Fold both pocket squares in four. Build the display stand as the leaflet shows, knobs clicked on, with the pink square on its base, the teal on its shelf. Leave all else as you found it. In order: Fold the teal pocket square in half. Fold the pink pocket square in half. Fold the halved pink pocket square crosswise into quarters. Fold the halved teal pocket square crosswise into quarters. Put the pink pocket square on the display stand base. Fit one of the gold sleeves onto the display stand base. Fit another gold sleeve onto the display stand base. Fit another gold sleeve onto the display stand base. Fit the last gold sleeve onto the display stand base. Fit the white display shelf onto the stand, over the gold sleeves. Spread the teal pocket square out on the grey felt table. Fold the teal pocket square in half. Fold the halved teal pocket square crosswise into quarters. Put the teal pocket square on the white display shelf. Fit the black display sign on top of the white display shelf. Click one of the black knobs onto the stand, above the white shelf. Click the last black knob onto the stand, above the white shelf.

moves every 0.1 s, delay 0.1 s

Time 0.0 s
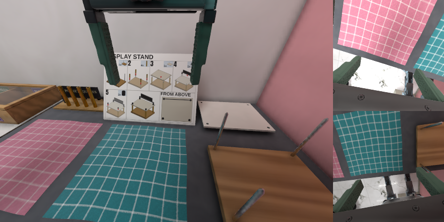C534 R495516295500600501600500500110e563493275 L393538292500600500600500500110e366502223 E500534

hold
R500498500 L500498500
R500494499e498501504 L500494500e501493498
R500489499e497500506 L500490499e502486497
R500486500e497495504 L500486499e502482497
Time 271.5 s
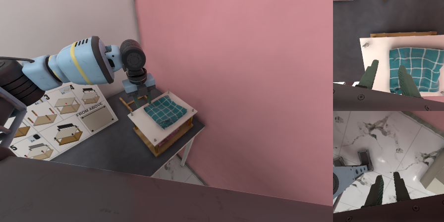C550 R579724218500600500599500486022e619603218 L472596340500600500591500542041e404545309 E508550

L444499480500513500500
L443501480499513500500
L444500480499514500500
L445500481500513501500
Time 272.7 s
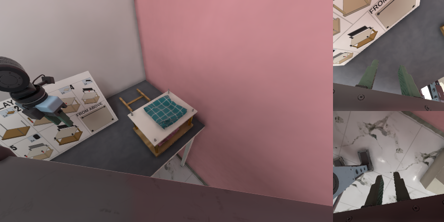C550 R579724218500600500599500486022e619603218 L398596315500600500598500482041e355543253 E508550

L445499482500514501500e495498459
L445500482500513501500e498500463
L444500481500513500500e500500466
L444500480500514500500e501500469
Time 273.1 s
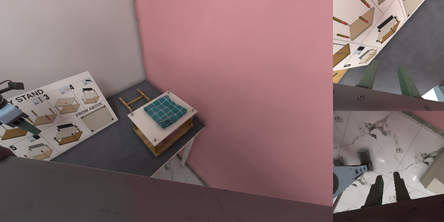C550 R579724218500600500599500486022e619603218 L373595306500600500593500463041e353542233 E508550

L445500481500514501500e502500474
L444500482500514501500e502499479
L444500481500514501500e502500484
L444499482501513501500e502499487
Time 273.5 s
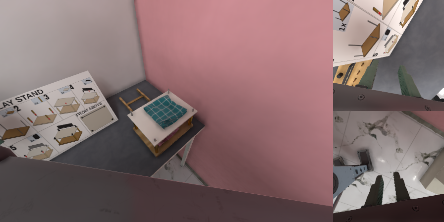C550 R579724218500600500599500486022e619604219 L348596298501600500583499444041e354542222 E508550

L444503481500513501500e501500493
L445504481500512501500e500500498
L446509482500510501500e500500501
L447517483500508501500e499501508
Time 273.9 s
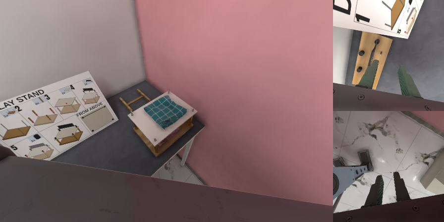C550 R579724218500600500599500486022e619603219 L324597290501600500571499430041e354542218 E508550

L451525484500505501500e498503513
L456531485e497506517
L464527489500501501500
L475520493
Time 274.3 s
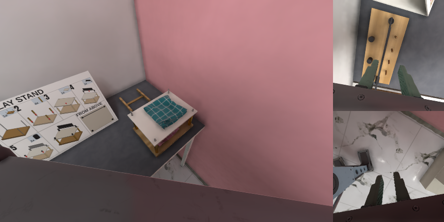C550 R579724218500600500599500486022e619603219 L303608282501600499567499426041e353543223 E508550

L487511497
hold
hold
hold
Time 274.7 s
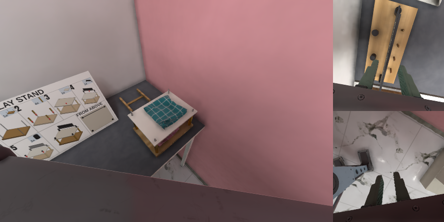C550 R579724218500600500599500486022e619603219 L298612281500600499567499425041e353544228 E508550

L500510501500500500493
L500521501501500500490
L500530501
L500534500
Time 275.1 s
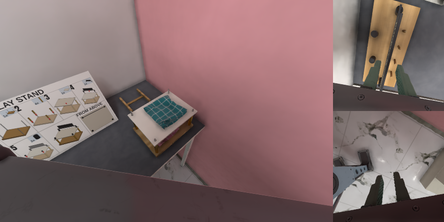C550 R579724218500600500599500486022e619603219 L298618281500600500567500425031e353545229 E508550

L499530500
L499521499
L500511499
hold
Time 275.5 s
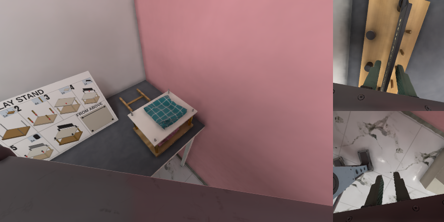C550 R579724218500600500599500486022e619603218 L298630281500600500566500425031e353547233 E508550

hold
L500499500500500500468
hold
L500500500
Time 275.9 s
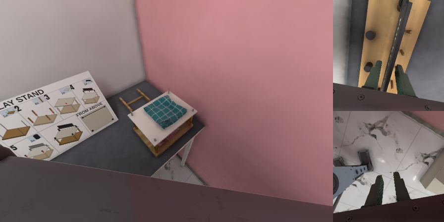C550 R579724218500600500599500486022e619603219 L298630281500600500566500425022e353547234 E508550

hold
hold
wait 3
L500485500
L502469499
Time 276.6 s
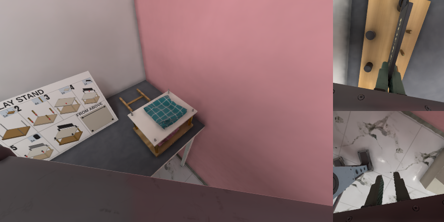C550 R579724218500600500599500486022e619603219 L298630281500600500566500425004e353547234 E508550

L509459488
L517456478e504492454
L528459473e508492448
L539466478
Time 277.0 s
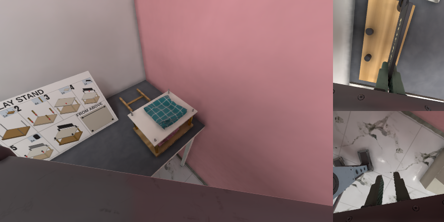C550 R579724218500600500599500486022e619603219 L302614276499600500567501425004e354544220 E508550

L547474494
L553479511
L554484522e502497495
L554486527e499500504
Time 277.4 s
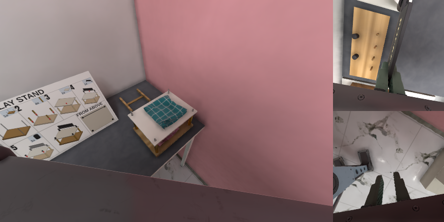C550 R579724218500600500599500486022e619603219 L321601273499600500567501426004e358539204 E508550

L553487528e496500512
L554487529e495500515
L554487529e494500520
L553488529499501499500e493500526
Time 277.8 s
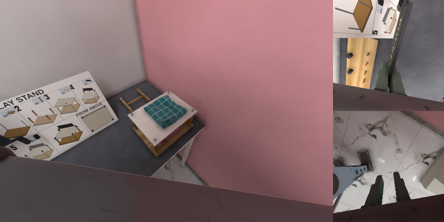C550 R579724218500600500599500486022e619603219 L344595284499600501567501426004e357539207 E508550

L552487528e492502531
L552487528e493504535
L551487529500500499500
L551489528
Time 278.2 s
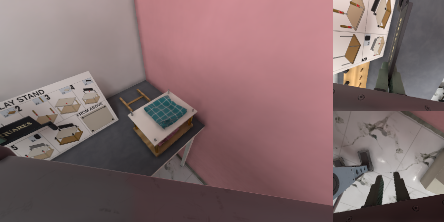C550 R579724219500600500599500486022e619604219 L367589297499600500566501425004e354540221 E508550

L550489529
L551492530
L551495532
L551498533
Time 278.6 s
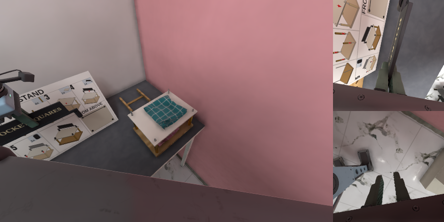C550 R579724218500600500599500486022e619603219 L389584310499600500566500425004e353541242 E508550

L550499533
L549500533500500499500
L549501533e526502554
L549501533
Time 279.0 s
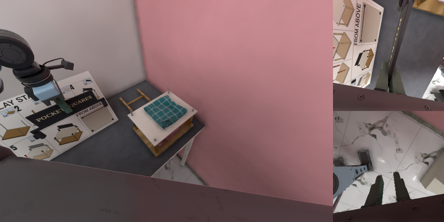C550 R579724218500600500599500486022e619603219 L412584324500600500566500425004e361544268 E508550

L550500533
L549500533
L550501534
L550501534
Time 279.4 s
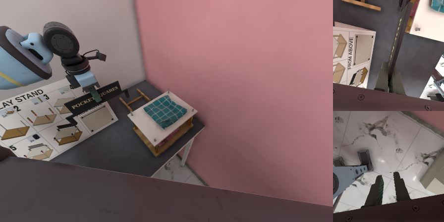C550 R579724218500600500599500486022e619603218 L434584339500600500566500425004e376545290 E508550

L550501534e547497535
L549501534e549495531
L549500534e552496527
L547501533e554497523
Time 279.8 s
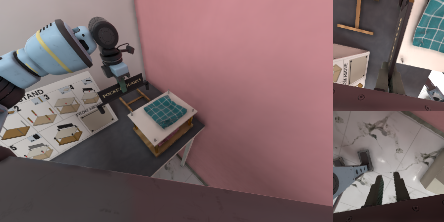C550 R579724218500600500599500486022e619603218 L456584354500600499566500425004e397544306 E508550

L539500527
L527501519
L513500510
hold
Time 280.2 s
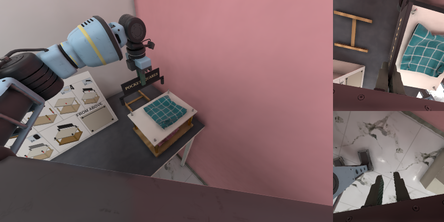C550 R579724218500600500599500486022e619603219 L473585365500600499566500425004e417543314 E508550

hold
hold
L505501494
L511503486
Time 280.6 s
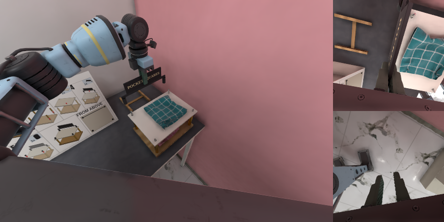C550 R579724218500600500599500486022e619604219 L474585366500600500566500425004e418543314 E508550

L514504482
L513505482
L509506488
L504507496
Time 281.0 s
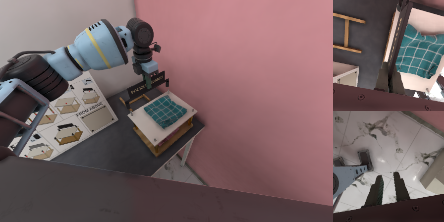C550 R579724218500600500599500486022e619603219 L480587359500600500566500425004e418545314 E508550

L501508499
L500508500
L500506500
L500505500
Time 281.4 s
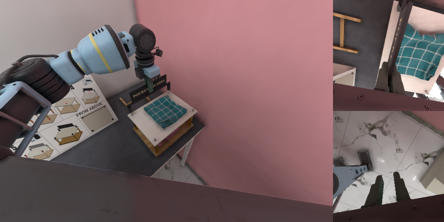C550 R579724218500600500599500486022e619603219 L481590358500600500566500425004e418547314 E508550

L500504500
hold
hold
hold
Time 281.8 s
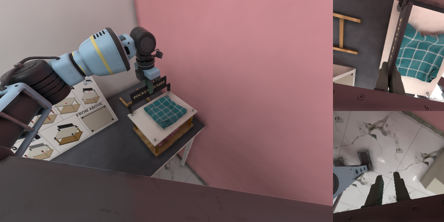C550 R579724218500600500599500486022e619603219 L481592358500600500566500425004e418548314 E508550

L500503499
L500507499
L500510499
L500510499
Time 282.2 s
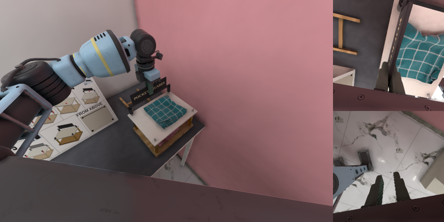C550 R579724218500600500599500486022e619603219 L481594358500600501566500425004e417548314 E508550

L500508499
L500506499499499500532
hold
L500501500
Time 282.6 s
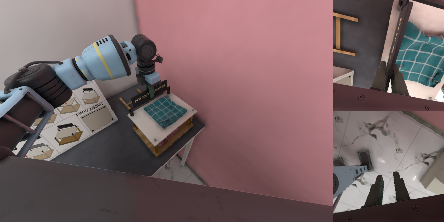C550 R579724218500600500599500486022e619603219 L481597358500600500567500425020e417550313 E508550

hold
hold
hold
L500484500e500488501
L497469499
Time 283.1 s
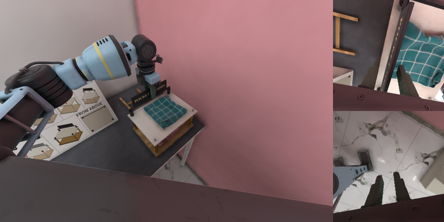C550 R579724218500600500599500486022e619603219 L481597358500600500567500426036e418551313 E508550

L485463494501496500500
L471470488501492500500
L457482483501488500500
L448495479501485500500
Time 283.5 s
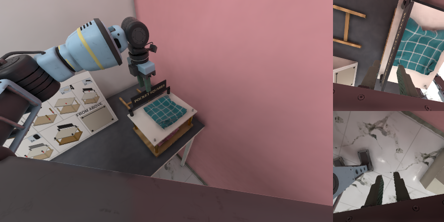C550 R579724218500600500599500486022e619603219 L474584355500600501571501430036e411544312 E508550

L445502477501484500500
L445501476501484500500e449500469
L445501476501484500500e451498465
L444502477502484500500e454499461
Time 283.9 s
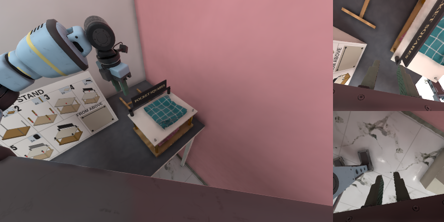C550 R579724218500600500599500486022e619603219 L451583346500600504586502448036e388544301 E508550

L445502477502484501500
L445501477501485501500
L445502477501485500500
L445502478502484500500
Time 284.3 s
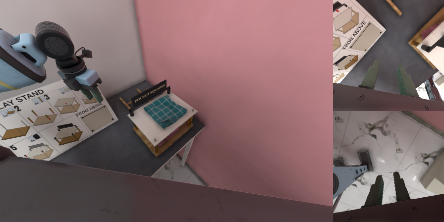C550 R579724218500600500599500486022e619603218 L426583335498600507596504471036e369544282 E508550

L445504477501485500500
L445506477501485500500
L446507478502486500500
L445508478502486500500
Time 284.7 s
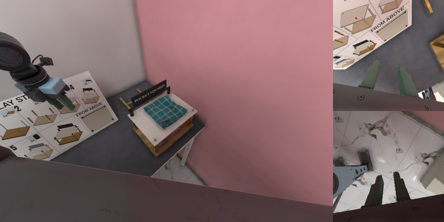C550 R579724218500600500599500486022e619603218 L402585325497600509600503494036e357543259 E508550

L445510478501487500500
L446511478501487501500e495495455
L446512478501487501500e498496459
L446511479502488500500e500497460
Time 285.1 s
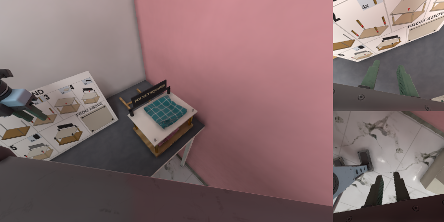C550 R579724218500600500599500486022e619603218 L377589315495599510599503515036e353540237 E508550

L445511478502488500500
L445512478502487500500
L446512478501487500500
L446511478501487501500e503499481
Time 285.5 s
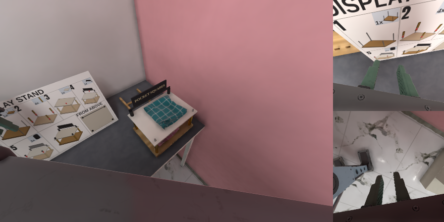C550 R579724218500600500599500486022e619603219 L353595306493599512594502533036e354538221 E508550

L445511478502487501500e503501484
L445512478502487501500e502501489
L446513479501488500500e501502495
L446516483502488500500e499504503
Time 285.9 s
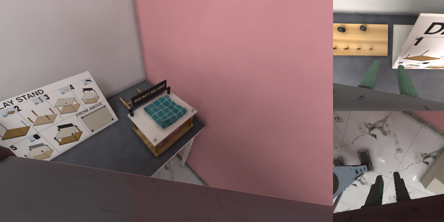C550 R579724218500600500599500486022e619603219 L329600296491599512586502551036e355538215 E508550

L450526490501490501500e497507513
L455536499501492501500
L465544511501495500500
L474548519
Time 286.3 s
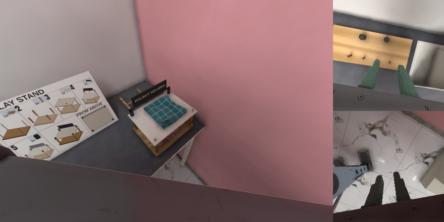C550 R579724218500600500599500486022e619604219 L307612291489599513577500564036e354541220 E508550

L483540519500500501500
L489529515
L495515508
hold
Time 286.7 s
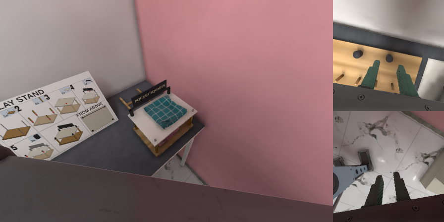C550 R579724218500600500599500486022e619604219 L298629298489599513576500565036e353546238 E508550

hold
hold
L501509502
L502518502
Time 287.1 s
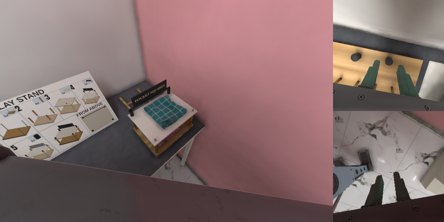C550 R579724218500600500599500486022e619604219 L298630299489599513576500565036e353546239 E508550

L502523502
L501524500
L500519500
L499512500
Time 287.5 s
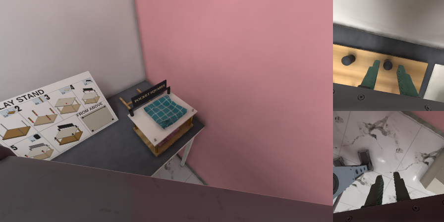C550 R579724218500600500599500486022e619604219 L298639299489599513576500565036e354548245 E508550

L500506500
hold
hold
L500500500500499500464
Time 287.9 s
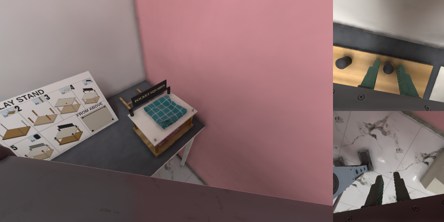C550 R579724218500600500599500486022e619604219 L298642299489599513576500565036e355549248 E508550

hold
hold
hold
hold
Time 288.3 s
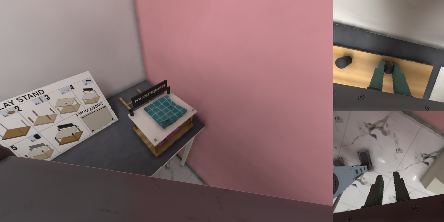C550 R579724218500600500599500486022e619604219 L298642299489599513576500565018e355549248 E508550

hold
L500485500
L501469499500501500500
L506458489
L514454480
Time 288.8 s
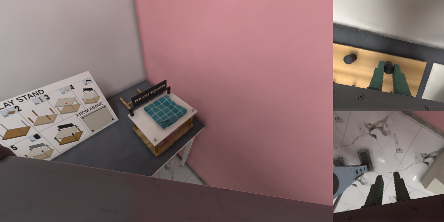C550 R579724218500600500599500486022e619604219 L299633298489599513576500565018e354547243 E508550

L524458473500501500500
L535467472500502500500
L547476484500505499500e508489456
L555483498500507499500e507492471
